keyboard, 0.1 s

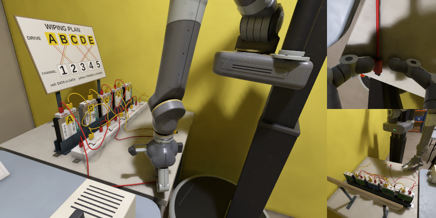R 17 443 421, -1 100 6, -18 -6 98, 20, tips 0 -23 157, 30 125 156, 0 21 161, -30 125 157. Base. Camera 454, 3 39 92, 100 -8 0

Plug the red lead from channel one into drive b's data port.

-
